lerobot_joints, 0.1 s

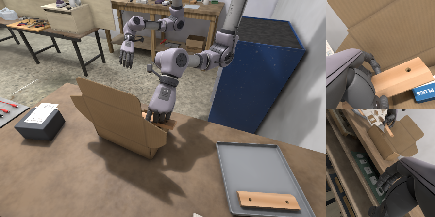R joints -12 6 115 48 -69 -69, 400 -166 61, 29 14 -94, 39 88 26, 41, tips 15 19 125, 23 75 126, 5 75 125, -13 75 122, -34 75 109. L joints 7 5 98 -18 -71 46, 527 361 122, 14 -4 -99, -74 -67 -8, 24, tips 15 -19 109, 23 -72 109, 5 -45 63, -12 -43 55, -28 -40 51. Torso joints 591. Base. Camera 715 713 561, -39 -61 -69, -85 53 1
{"right_j1.pos": -12.5, "right_j2.pos": 5.7, "right_j3.pos": 115.5, "right_j4.pos": 47.7, "right_j5.pos": -69.5, "right_j6.pos": -69.4, "right_grip.pos": 43, "right_thumb_x.pos": 15.0, "right_thumb_y.pos": 18.7, "right_thumb_z.pos": 124.8, "right_index_x.pos": 23.0, "right_index_y.pos": 74.9, "right_index_z.pos": 125.8, "right_middle_x.pos": 5.0, "right_middle_y.pos": 74.9, "right_middle_z.pos": 125.3, "right_ring_x.pos": -13.3, "right_ring_y.pos": 75.1, "right_ring_z.pos": 121.7, "right_little_x.pos": -34.0, "right_little_y.pos": 75.4, "right_little_z.pos": 109.4, "left_j1.pos": 7.2, "left_j2.pos": 5.3, "left_j3.pos": 98.4, "left_j4.pos": -18.0, "left_j5.pos": -70.5, "left_j6.pos": 45.7, "left_grip.pos": 25, "left_thumb_x.pos": 14.6, "left_thumb_y.pos": -19.1, "left_thumb_z.pos": 109.3, "left_index_x.pos": 23.2, "left_index_y.pos": -72.2, "left_index_z.pos": 109.0, "left_middle_x.pos": 5.0, "left_middle_y.pos": -44.6, "left_middle_z.pos": 63.3, "left_ring_x.pos": -11.8, "left_ring_y.pos": -42.8, "left_ring_z.pos": 55.5, "left_little_x.pos": -27.7, "left_little_y.pos": -39.9, "left_little_z.pos": 50.9, "t1.pos": 591.3, "forward.pos": 0.0, "left.pos": 0.0, "turn_left.pos": 0.0}

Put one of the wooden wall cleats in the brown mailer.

{"right_j1.pos": -12.4, "right_j2.pos": 5.9, "right_j3.pos": 115.4, "right_j4.pos": 48.0, "right_j5.pos": -69.5, "right_j6.pos": -69.4, "right_grip.pos": 42, "right_thumb_x.pos": 15.1, "right_thumb_y.pos": 18.8, "right_thumb_z.pos": 124.8, "right_index_x.pos": 23.1, "right_index_y.pos": 74.8, "right_index_z.pos": 125.9, "right_middle_x.pos": 5.0, "right_middle_y.pos": 75.0, "right_middle_z.pos": 125.3, "right_ring_x.pos": -13.2, "right_ring_y.pos": 75.2, "right_ring_z.pos": 121.7, "right_little_x.pos": -33.8, "right_little_y.pos": 74.8, "right_little_z.pos": 109.4, "left_j1.pos": 11.6, "left_j2.pos": -0.7, "left_j3.pos": 90.6, "left_j4.pos": -22.6, "left_j5.pos": -66.3, "left_j6.pos": 44.5, "left_grip.pos": 9, "left_thumb_x.pos": 18.1, "left_thumb_y.pos": -34.9, "left_thumb_z.pos": 104.3, "left_index_x.pos": 22.2, "left_index_y.pos": -60.0, "left_index_z.pos": 104.9, "left_middle_x.pos": 5.0, "left_middle_y.pos": -44.6, "left_middle_z.pos": 63.2, "left_ring_x.pos": -11.6, "left_ring_y.pos": -42.4, "left_ring_z.pos": 55.7, "left_little_x.pos": -27.4, "left_little_y.pos": -39.6, "left_little_z.pos": 50.8, "t1.pos": 591.3, "forward.pos": 0.2, "left.pos": 0.0, "turn_left.pos": 0.0}
